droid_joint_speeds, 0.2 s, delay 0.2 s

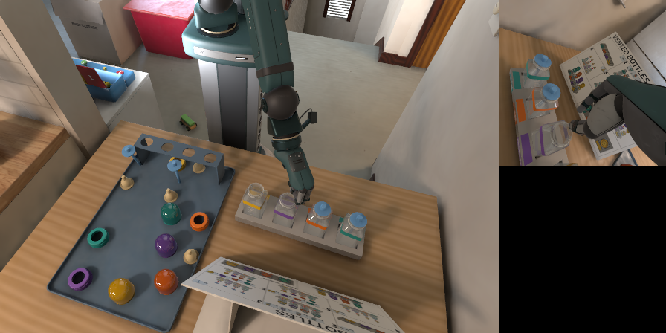R joints -33 40 100 3 0, 574 346 175, 1 1 -100, 85 53 1, 9, tips 15 30 124, 16 64 126, 6 43 74. Torso joints 708. Base. Camera 982 313 812, -59 -12 -80, -23 97 2

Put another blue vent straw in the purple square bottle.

[0.38, -0.16, 0.32, -0.07, -0.05, 0.90, 0.000, 0.000, 0.000, 0.000, 0.000, 0.000, 0.000, 0.000, 0.000, 0.000, 0.000, 0.000, 0.00]
